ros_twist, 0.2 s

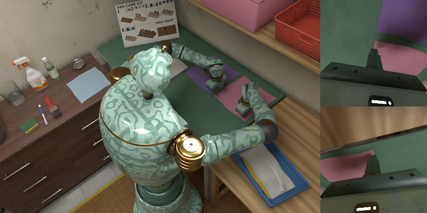R 541 -110 48, 0 3 -100, -100 -1 0, 0. L 542 106 47, 0 -4 -100, 100 0 0, 0. Base. Camera -164 -595 1237, 26 56 -79, 80 -58 -14

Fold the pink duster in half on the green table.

right_twist: {linear: {x: 0.047, y: 0.005, z: -0.088}, angular: {x: -0.03, y: 0.02, z: -0.03}}
right_gripper: {position: 0.000}
left_twist: {linear: {x: 0.044, y: 0.001, z: -0.089}, angular: {x: 0.00, y: 0.00, z: 0.00}}
left_gripper: {position: 0.000}
cmd_vel: {linear: {x: 0.000, y: 0.000}, angular: {z: 0.00}}
